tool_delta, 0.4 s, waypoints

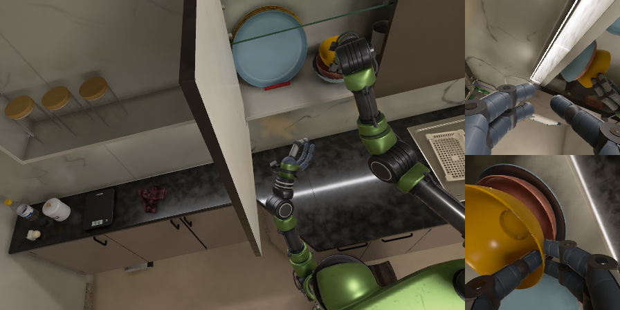R 210 743 800, -9 89 46, -28 42 -86, 0, tips 0 -8 144, 12 6 146, -12 4 146. L 98 918 613, 60 -2 80, -27 -95 18, 16, tips 0 17 145, 12 -16 146, -12 -16 147. Base. Camera 1474, -15 83 54, 98 18 0

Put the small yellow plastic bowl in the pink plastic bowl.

R503500526489499503500t500517491i500484492m500485492 L500500500500500500501t500501500i500500500m500499500 B500500500
